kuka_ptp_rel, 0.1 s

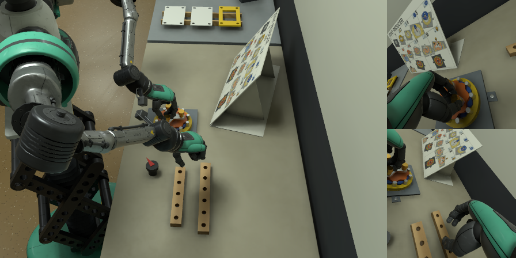R joints -3 109 -29 133 40 -21 56, 358 -298 130, 3 1 -100, 94 35 3, 30, tips 15 24 124, 23 69 125, 6 70 125, -10 40 66, -22 39 60. L joints 84 12 -115 114 35 -86 118, 353 -49 77, 3 1 -100, -100 -6 -3, 5, tips 25 -36 123, 23 -64 126, 5 -48 121, -10 -40 59, -21 -40 53. Torso joints 363. Base. Camera 141 -1041 1051, 21 67 -72, 95 -30 0

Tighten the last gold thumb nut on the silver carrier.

R: PTP_REL {A1 0.19, A2 0.17, A3 -0.22, A4 0.04, A5 -0.05, A6 0.17, A7 0.12}
R: GRIP(29.8)
L: PTP_REL {A1 2.57, A2 2.97, A3 -2.33, A4 1.57, A5 -2.25, A6 9.59, A7 -7.99}
L: GRIP(0.0)
L: SET_thumb({thumb_x -2.1, thumb_y 0.1, thumb_z 0.3})
L: SET_middle({middle_x 0.9, middle_y -1.3, middle_z 1.3})
L: SET_little({little_x -0.1, little_y -0.2, little_z -1.4})
